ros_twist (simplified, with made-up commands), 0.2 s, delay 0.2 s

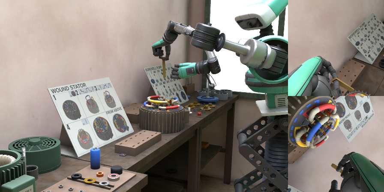R 480 -114 1028, 61 -79 -8, 76 61 -23, 13, tips 17 27 106, 17 67 108, 6 44 74, -10 40 66, -22 39 60. L 550 -102 1093, 4 -23 -97, -75 63 -18, 0, tips 17 -37 106, 20 -52 108, 7 -44 65, -10 -43 57, -22 -41 52. Base. Camera 259 1711 1250, 21 -96 -18, -98 -21 1

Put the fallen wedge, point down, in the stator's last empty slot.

right_twist: {linear: {x: 0.040, y: -0.209, z: 0.037}, angular: {x: 1.03, y: 0.22, z: -0.30}}
right_gripper: {position: 0.013}
right_thumb: {thumb_x: 0.000, thumb_y: 0.000, thumb_z: 0.000}
right_index: {index_x: 0.000, index_y: 0.000, index_z: 0.000}
right_middle: {middle_x: 0.000, middle_y: 0.000, middle_z: 0.000}
right_ring: {ring_x: 0.000, ring_y: 0.000, ring_z: 0.000}
right_little: {little_x: 0.000, little_y: 0.000, little_z: 0.000}
left_twist: {linear: {x: 0.041, y: 0.037, z: -0.053}, angular: {x: 0.17, y: -0.03, z: 0.19}}
left_gripper: {position: 0.000}
left_thumb: {thumb_x: 0.000, thumb_y: 0.000, thumb_z: 0.000}
left_index: {index_x: 0.000, index_y: 0.000, index_z: 0.000}
left_middle: {middle_x: 0.000, middle_y: 0.000, middle_z: 0.000}
left_ring: {ring_x: 0.000, ring_y: 0.000, ring_z: 0.000}
left_little: {little_x: 0.000, little_y: 0.000, little_z: 0.000}
cmd_vel: {linear: {x: 0.000, y: 0.000}, angular: {z: 0.00}}
